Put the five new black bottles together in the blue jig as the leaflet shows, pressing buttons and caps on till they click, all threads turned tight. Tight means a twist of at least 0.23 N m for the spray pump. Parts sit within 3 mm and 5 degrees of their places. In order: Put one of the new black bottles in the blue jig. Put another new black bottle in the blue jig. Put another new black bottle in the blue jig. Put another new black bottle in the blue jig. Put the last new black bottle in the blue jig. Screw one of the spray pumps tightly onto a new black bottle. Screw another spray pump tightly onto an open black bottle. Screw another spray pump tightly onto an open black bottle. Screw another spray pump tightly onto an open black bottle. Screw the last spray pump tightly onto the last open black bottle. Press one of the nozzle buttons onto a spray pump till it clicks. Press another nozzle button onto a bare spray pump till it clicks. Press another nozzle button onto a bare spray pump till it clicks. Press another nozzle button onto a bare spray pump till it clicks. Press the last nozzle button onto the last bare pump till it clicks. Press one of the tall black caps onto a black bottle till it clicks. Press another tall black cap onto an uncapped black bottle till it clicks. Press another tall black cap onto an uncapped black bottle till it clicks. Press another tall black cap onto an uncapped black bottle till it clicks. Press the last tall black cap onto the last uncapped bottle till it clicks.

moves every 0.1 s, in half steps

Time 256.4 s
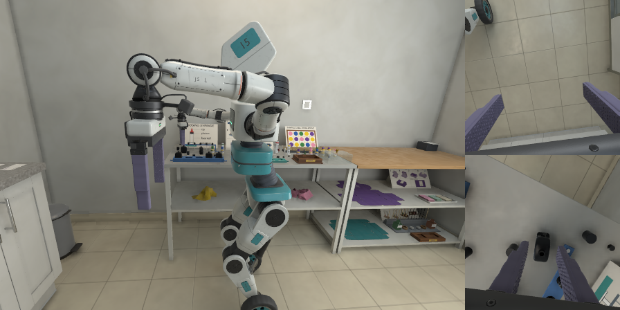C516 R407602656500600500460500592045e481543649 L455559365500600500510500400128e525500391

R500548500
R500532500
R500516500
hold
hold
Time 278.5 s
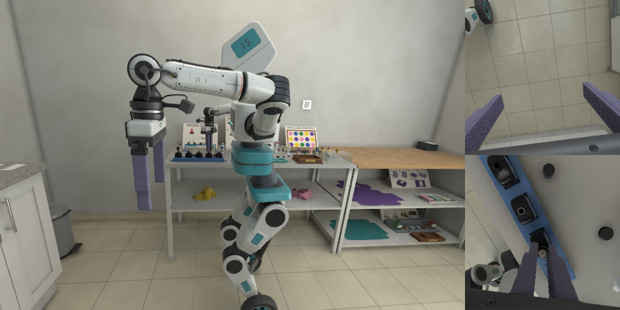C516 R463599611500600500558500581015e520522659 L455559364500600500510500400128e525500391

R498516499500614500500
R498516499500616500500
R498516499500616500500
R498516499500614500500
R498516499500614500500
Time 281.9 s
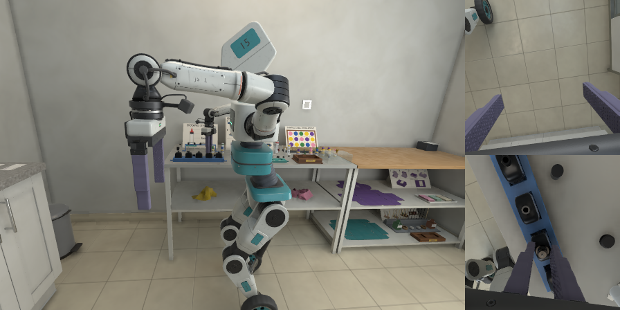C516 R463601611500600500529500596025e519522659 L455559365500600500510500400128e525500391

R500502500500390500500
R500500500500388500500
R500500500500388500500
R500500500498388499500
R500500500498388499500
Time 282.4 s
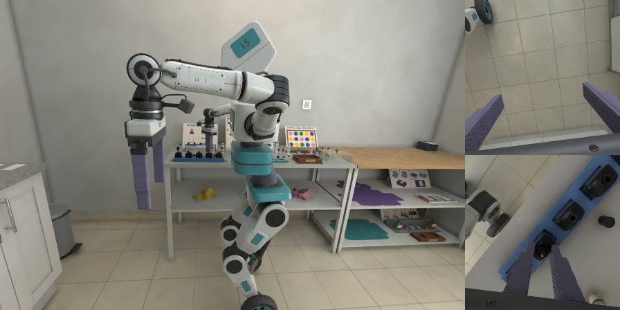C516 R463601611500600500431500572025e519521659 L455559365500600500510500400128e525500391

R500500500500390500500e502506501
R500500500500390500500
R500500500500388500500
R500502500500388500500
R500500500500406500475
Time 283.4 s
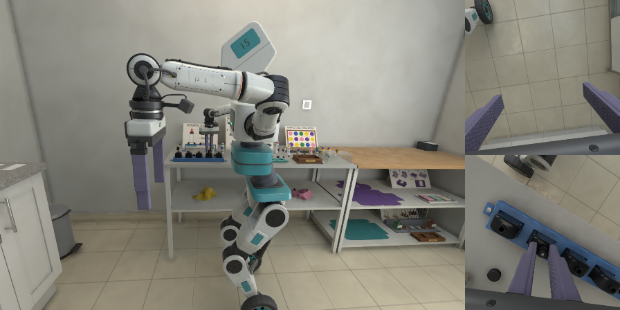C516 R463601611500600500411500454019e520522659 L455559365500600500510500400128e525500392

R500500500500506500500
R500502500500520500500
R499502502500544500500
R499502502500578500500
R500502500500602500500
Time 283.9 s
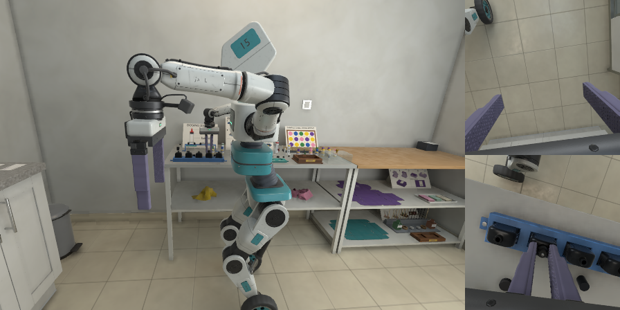C516 R463601611500600500401500487019e520521659 L455559365500600500510500400128e525500392

R500502500500610500500e500506500
R500502500500610500500
R500502500500612500500
R500502500500612500500
R498502499500612500500
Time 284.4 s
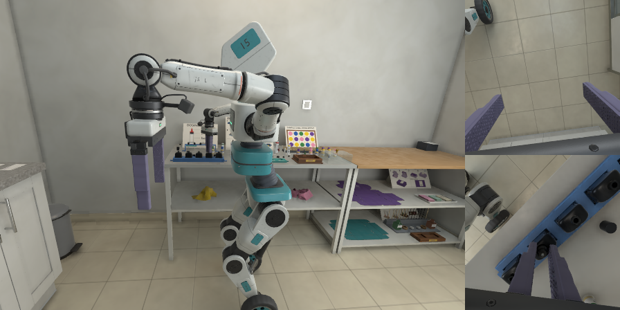C516 R463601611500600500440500580019e520522659 L455559365500600500510500400128e525500392

R498502499500612500500
R498502499502612501500
R498502499502612501500
R498500499499610502500
R497500500499612502500e504504501
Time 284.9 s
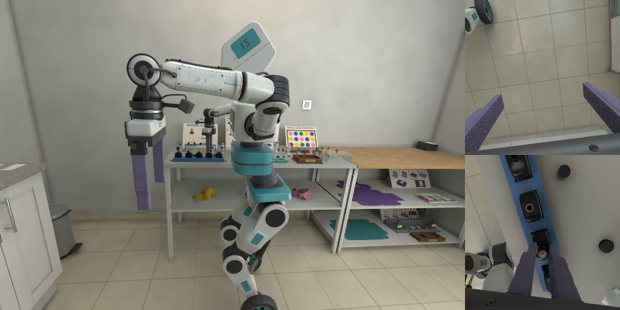C516 R463601611500600500541500591019e519521659 L455559365500600500510500400128e525500392

R497500500500612500500
R498500499500612500500
R498500499502612501500
R498500499502612501500
R498500499499610502500
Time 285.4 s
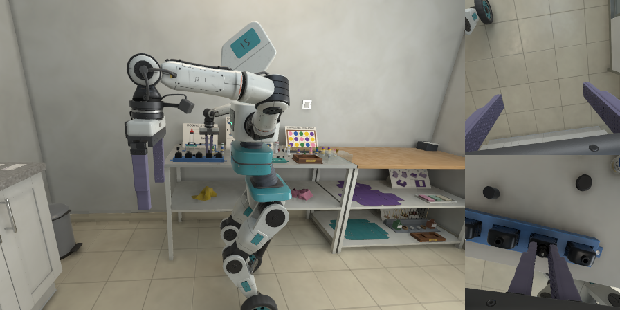C516 R463601611501600500600499508019e519522659 L455559365500600500510500400128e525500391

R497500500499602502500
R497500500502580501500
R497500500502552501500
R498500499499524502500
hold
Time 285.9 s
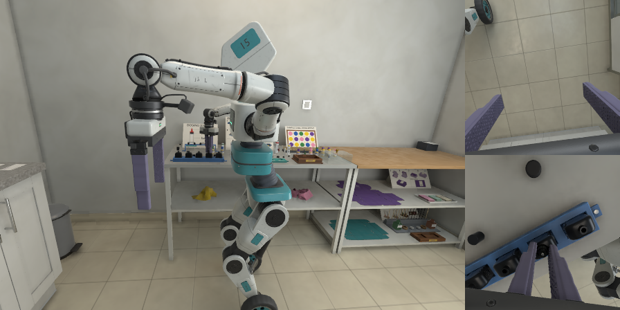C516 R463602611501600500585499447019e519521659 L455559365500600500510500400128e525500391

hold
R499500502502500501510
R499500502502500501507
hold
hold
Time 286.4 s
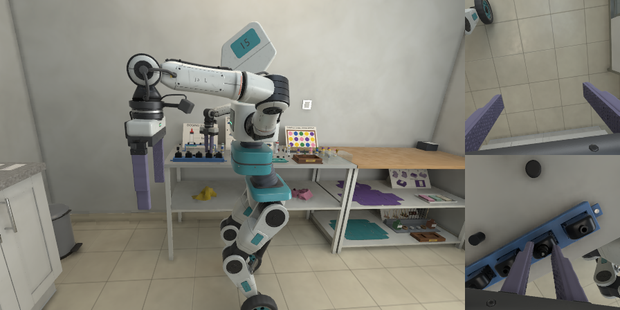C516 R463602611500600500585500447026e519521659 L455559365500600500510500400128e525500391

R500498500500482500500
R500496500500440500500
R500496500500404500500e500506500
R501498498500388500500
R501500498498384499500
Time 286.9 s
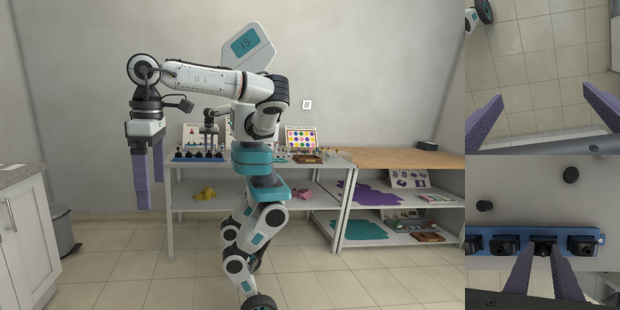C516 R463601611500600500600500507026e519522659 L455559365500600500510500400128e525500391

R500500500498384499500
R500500500500384500500
R500500500500384500500
R500500500500384500500
R500500500499384502500e507504500
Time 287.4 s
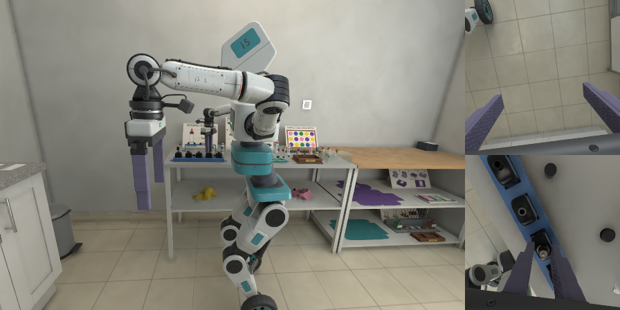C516 R463601611500600500538500593026e519522659 L455559365500600500510500400128e525500391

R500500500499384502500
R500500500500384500500
R500500500500384500500
R500500500500382500500
R500500500500382500500
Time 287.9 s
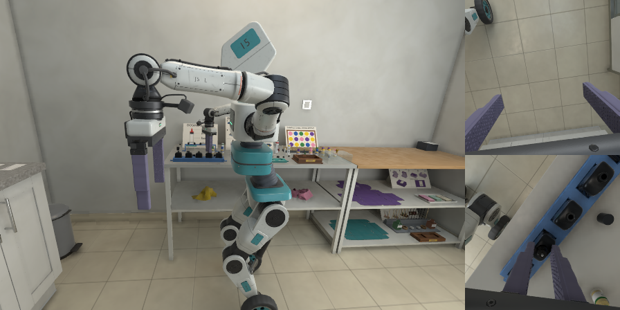C516 R463601611500600500434500575026e520522659 L455559365500600500510500400128e525500392

R500500500500384500500
R500500500500384500500
R500500500500384500500
R500500500500384500500
R500500500501384498500e496508502
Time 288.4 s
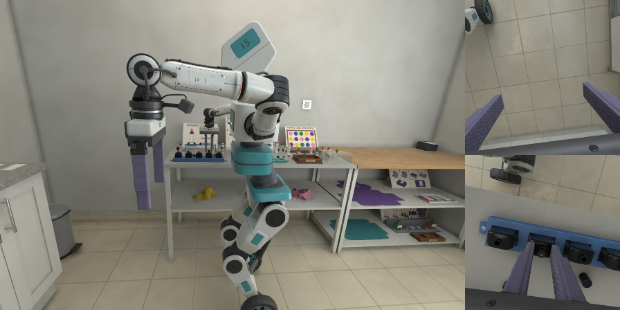C516 R463601611499600500404499474026e520521659 L455559365500600500510500400128e525500392

R502500501501384498500
R499500502500384500500
R500500500500384500500
R500500500500384500500
R500500500500384500500
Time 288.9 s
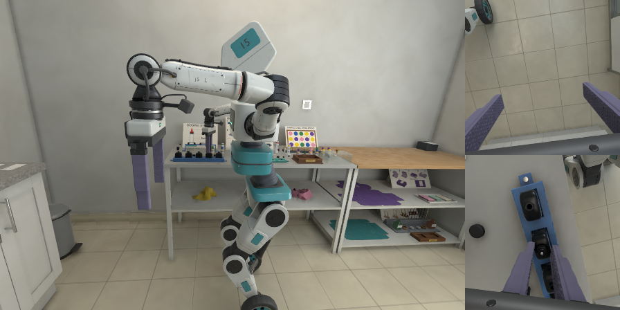C516 R463601611500600500480500402026e520522659 L455559365500600500510500400128e525500391

R500500500500384500500e500506500
R500500500500402500474
R500500500500448500500
hold
R500500500500498500500
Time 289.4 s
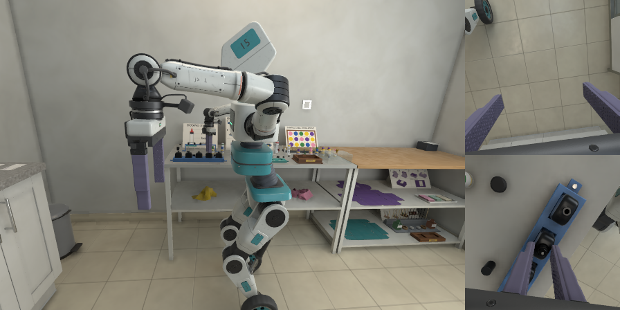C516 R463601611500600500546500411026e520522659 L455559365500600500510500400128e525500392

hold
hold
hold
hold
R500502500500528500500
R500502500500558500500
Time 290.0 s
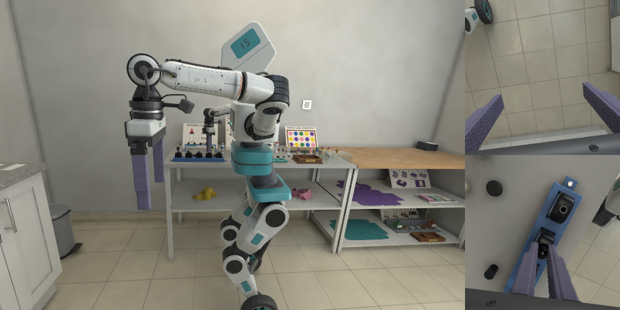C516 R463601611500600500539500408015e520522659 L455559365500600500510500400128e525500392

R500504500500580500500
R500502500500596500500
R500502500500602500500
R500502500500604500500
R500502500500604500500
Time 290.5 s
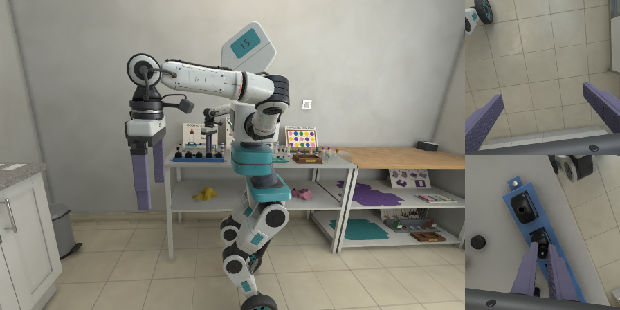C516 R463601611500600500444500417015e520522659 L455559365500600500510500400128e525500392

R500502500500602500500e497508500
R500502500498602499500
R498502499498602499500
R498502499500602500500
R500502497500602500500
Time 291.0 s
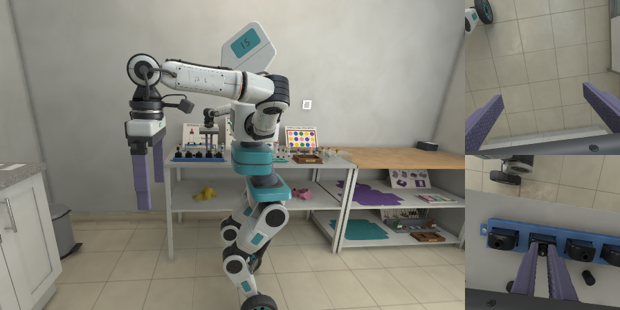C516 R463601612501600501400501499015e519522659 L455559365500600500510500400128e525500391

R498502499499604502500
R498502499499604502500
R498502499499602502500
R497502498500602500500
R497502498500602500500
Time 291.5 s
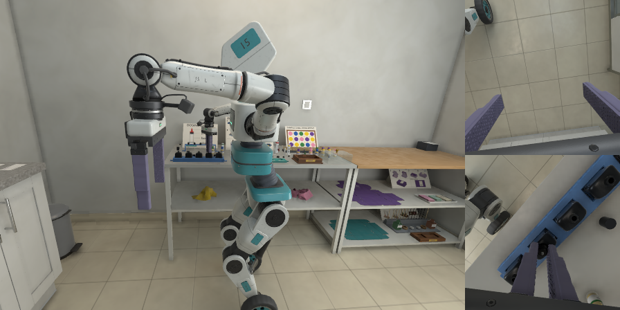C516 R463601611501600500444500583015e519522659 L455559365500600500510500400128e525500391

R497502498500604503500e500504500
R497502498500604503500
R496502499499602502500
R496502499499602502500
R497502500500602503500
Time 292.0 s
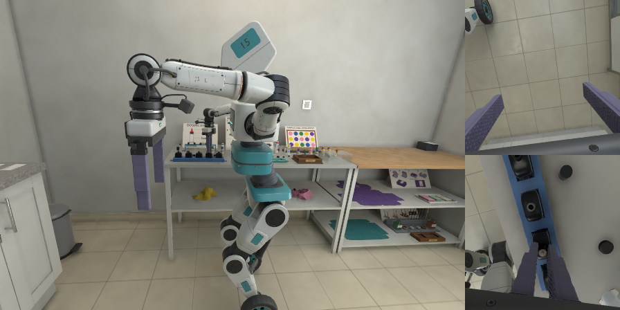C516 R463601611501600500538500593015e519522659 L455559365500600500510500400128e525500391

R497502500500602503500
R496500502502604501500
R496500502502604501500e497510500
R497500500502602501500
R497500500502602501500
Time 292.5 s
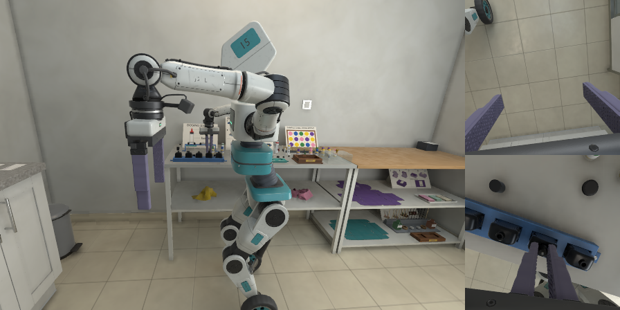C516 R463601611501600500598499520015e519522659 L455559365500600500510500400128e525500391

R497500500502604501500
R498500503502604501500
R499500502502596501500
R497500500499562502500
hold
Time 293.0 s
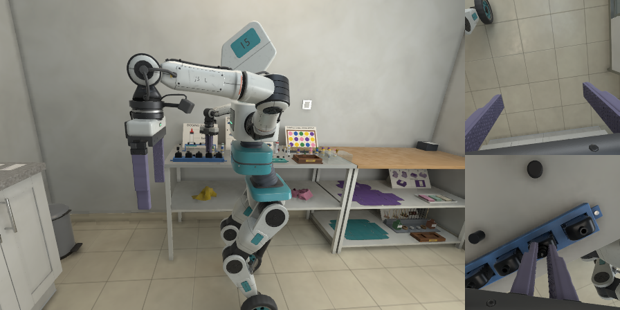C516 R463601611500600500586500448015e520522659 L455559365500600500510500400128e525500391

R498500499500506500500
hold
hold
R498500499499502502517
hold
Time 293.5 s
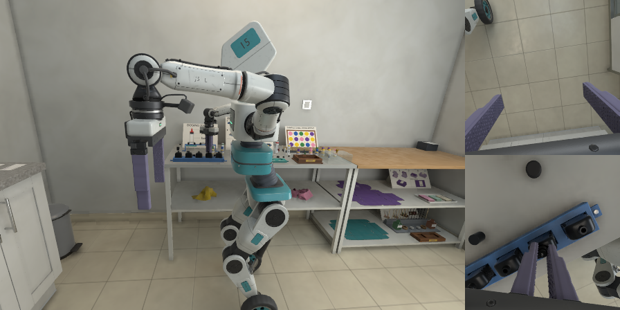C516 R463601611500600500585500448015e519522659 L455559365500600500510500400128e525500391

hold
hold
hold
hold
R500498500
R500478500
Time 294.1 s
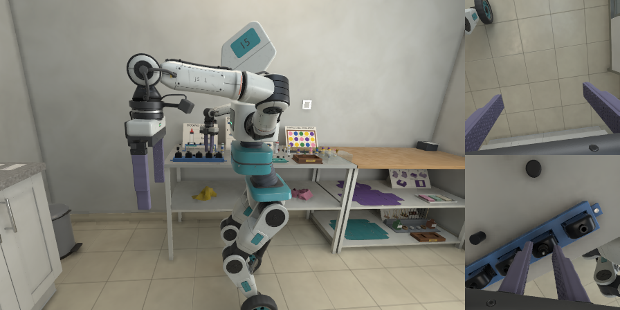C516 R463600611500600500585500447032e520522659 L455559365500600500510500400128e525500391

R500458503500496500500
R496456522500482500500
R492464549500466500500
R488476572500442500500
R483484589500422500500e533492494
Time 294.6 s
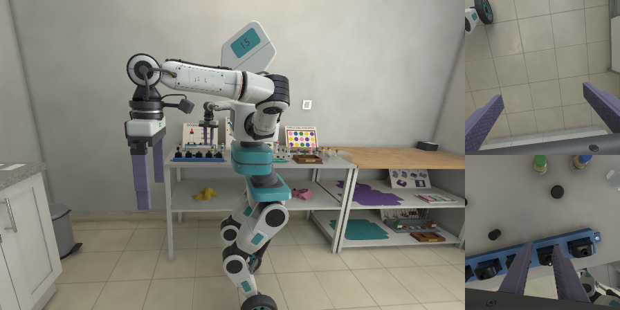C516 R460591623500600500598500479032e526518658 L455559365500600500510500400128e525500391

R483492596500414500500
R483496599502412501500
R483498599502412501500
R484498597502412501500
R484500597502412501500
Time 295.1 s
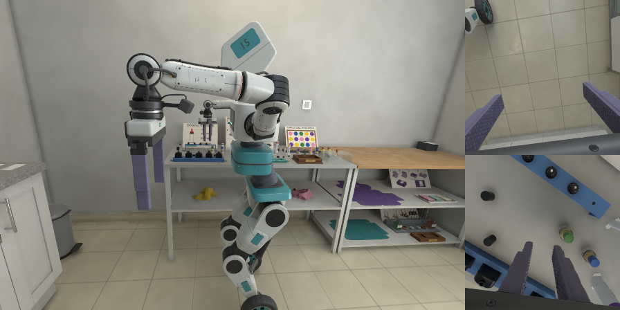C516 R456589650500600499582501558032e530517657 L455559365500600500510500400128e525500391

R484502597502412501500
R483502596503414500500
R485500590503420500500
R486500571502442501500
R491500550502468501500e485516504
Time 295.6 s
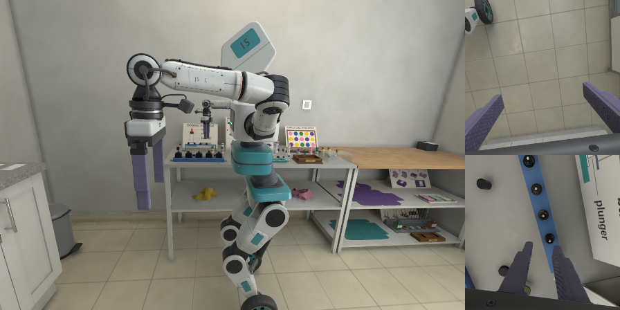C516 R451590673500600499528501596032e525520658 L455559365500600500510500400128e525500391

R494500525
R497500508
hold
hold
R500518500
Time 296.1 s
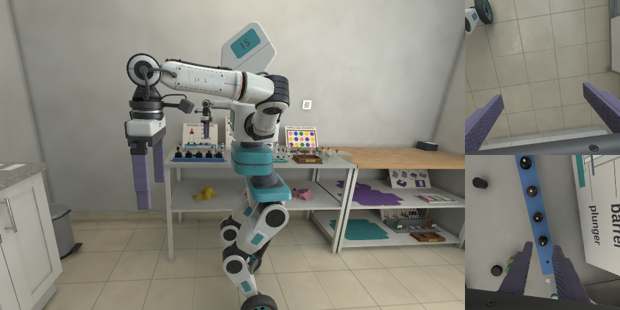C516 R451590675500600500525500597032e524522659 L455559365500600500510500400128e525500392

R500538500
R500546500
R502546501
R503538500
R501526498
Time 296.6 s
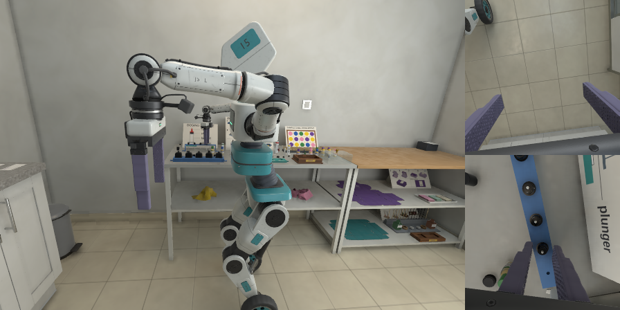C516 R451601676500600500525500597032e523522659 L455559365500600500510500400128e525500392

R500512500
hold
R500500500
hold
R500500500500498500468
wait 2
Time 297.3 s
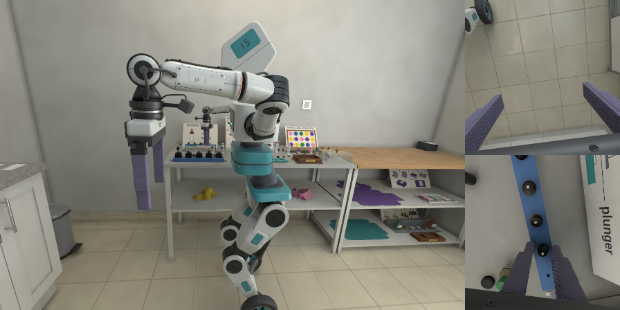C516 R451602675500600500525500597018e523522659 L455559365500600500510500400128e525500392

hold
R500496500
R500474500
R500450500
R500436497
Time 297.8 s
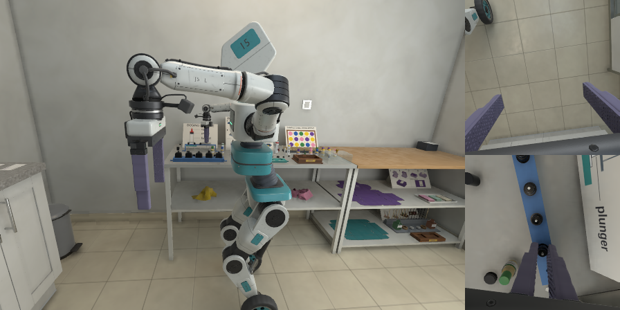C516 R451597676500600500525500597015e524521659 L455559365500600500510500400128e525500392

R498434489500494500500
R497448466500468500500
R495468442500438500500e504506501
R492482428500420500500
R493490424498412499500
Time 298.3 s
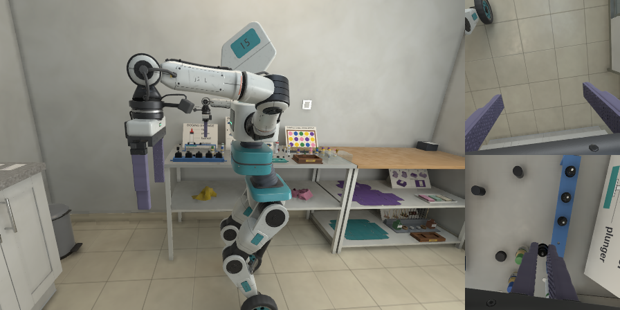C516 R450585664499600501484499599015e526521659 L455559365500600500510500400128e525500391

R493494421500410497500
R493498421498410499500
R492498423498410499500
R492498423498410499500
R493500421498408499500
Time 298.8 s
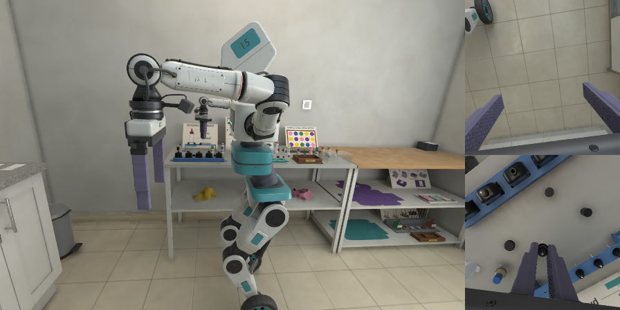C516 R448583642500600501414499551015e521523659 L455559365500600500510500400128e525500391

R494502422498408499500
R492500423498410499500
R492500423498410499500
R492500423500410500500
R493502424500414500500
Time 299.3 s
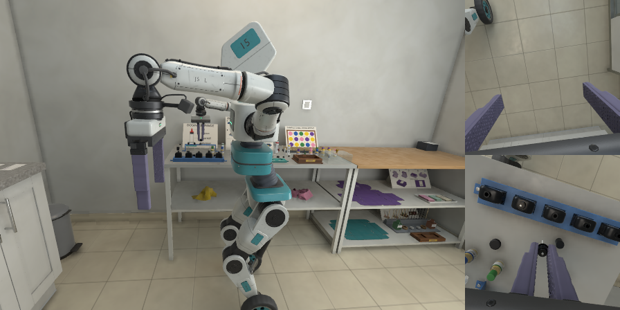C516 R447584621500600501406500466015e510529659 L455559365500600500510500400128e525500391

R495500435498436499500
R496500450498464499500
R497500473497484500500
R499500492
hold
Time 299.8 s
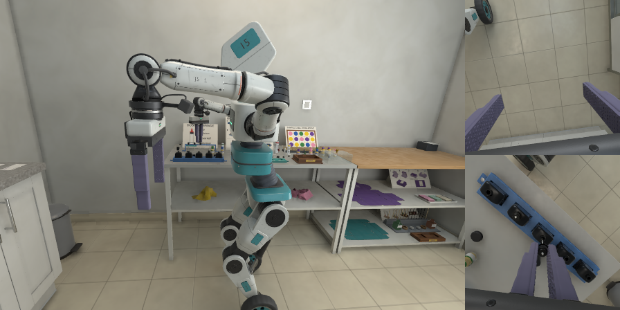C516 R446584610500600500422500437015e501533658 L455559365500600500510500400128e525500391

hold
R500516500501494498500
R498532499501488498500
R498544499500482500500
R500548500499476502500
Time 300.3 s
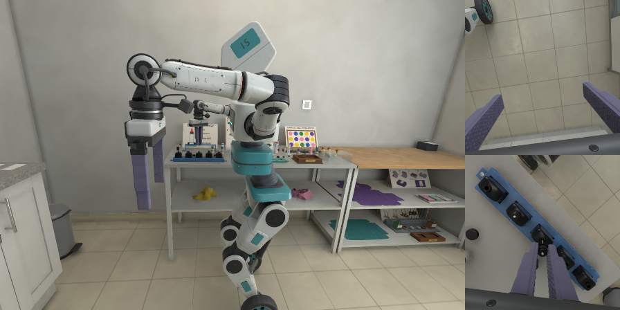C516 R446590610501600500428501431015e501534658 L455559365500600500510500400128e525500391

R499550502500476503500
R500544500502478501500
R500530500500476500500
R500514500500468500500
R500506500500442500500
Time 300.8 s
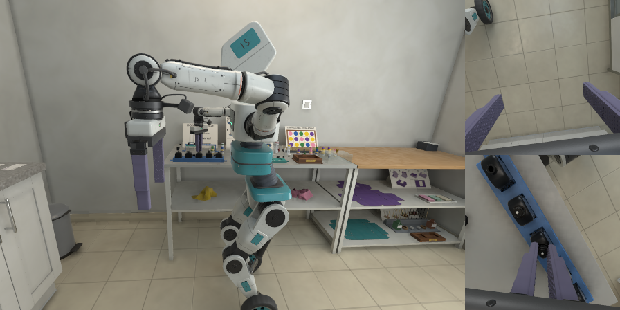C516 R445599610500600500448500415015e503534658 L455559365500600500510500400128e525500391

R500504500500416500500
R500502500500406500500
R500502500500406500500
R500502500500412500500
R499502502500422500500
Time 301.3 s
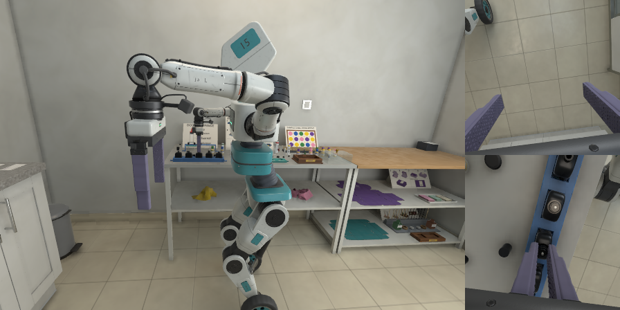C516 R445600610500600500529500404015e503534658 L455559365500600500510500400128e525500391

R502502501500452500500
R502506501503486500500
R502506501503522500500
R502506501500552500500
R500506503500584500500
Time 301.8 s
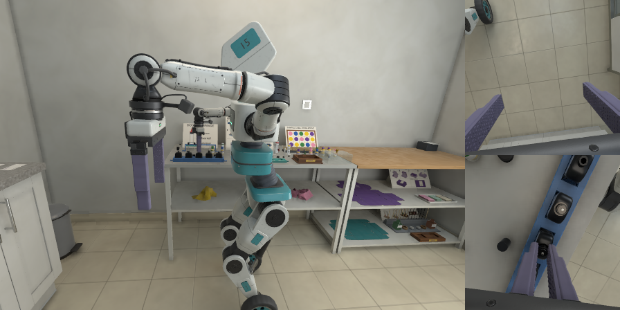C516 R445600610499600500529500404015e503534658 L455559365500600500510500400128e525500391

R502506501501604498500
R502506501500612500500
R500504500500614500500
R500504500498616499500
R500504500500616500500
